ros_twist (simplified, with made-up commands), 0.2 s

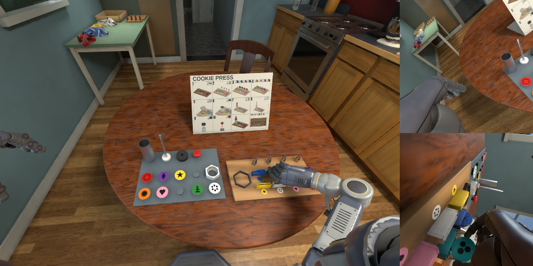R 425 -350 816, 85 3 -53, -3 100 0, 26, tips 16 18 124, 15 74 125, 7 44 65, -10 42 57, -22 41 52. L 322 369 1082, 0 0 -100, -100 0 0, 96, tips 15 12 123, 21 -106 124, 4 -106 125, -13 -107 122, -28 -104 102. Base. Camera 111 -6 1391, 68 -6 -73, -8 -100 0

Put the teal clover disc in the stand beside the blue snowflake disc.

right_twist: {linear: {x: -0.003, y: -0.001, z: -0.041}, angular: {x: 0.00, y: 0.00, z: 0.04}}
right_gripper: {position: 0.011}
right_thumb: {thumb_x: 0.008, thumb_y: 0.000, thumb_z: 0.005}
right_index: {index_x: 0.000, index_y: 0.000, index_z: 0.000}
right_middle: {middle_x: 0.000, middle_y: 0.000, middle_z: 0.000}
right_ring: {ring_x: 0.000, ring_y: 0.000, ring_z: 0.000}
right_little: {little_x: 0.000, little_y: 0.000, little_z: 0.000}
left_twist: {linear: {x: 0.000, y: 0.000, z: 0.000}, angular: {x: 0.00, y: 0.00, z: 0.00}}
left_gripper: {position: 0.096}
left_thumb: {thumb_x: 0.000, thumb_y: 0.000, thumb_z: 0.000}
left_index: {index_x: 0.000, index_y: 0.000, index_z: 0.000}
left_middle: {middle_x: 0.000, middle_y: 0.000, middle_z: 0.000}
left_ring: {ring_x: 0.000, ring_y: 0.000, ring_z: 0.000}
left_little: {little_x: 0.000, little_y: 0.000, little_z: 0.000}
cmd_vel: {linear: {x: 0.000, y: 0.000}, angular: {z: 0.00}}
